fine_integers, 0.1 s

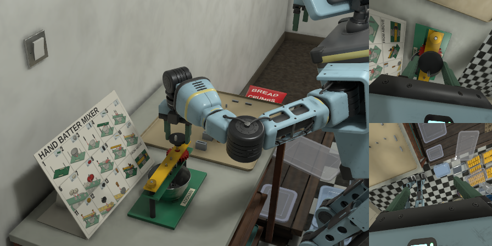R 383 -347 346, 0 0 -100, 0 -100 0, 110. L 496 424 186, 0 0 -100, -99 -17 0, 56. Base. Camera -191 1535 1067, 43 -73 -53, -86 -52 1
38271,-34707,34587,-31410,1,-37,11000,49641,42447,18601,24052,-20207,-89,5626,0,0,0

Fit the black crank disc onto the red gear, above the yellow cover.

38269,-34707,34597,-31409,2,-41,11000,49727,42498,18301,24050,-20207,-88,4642,1,-1,0
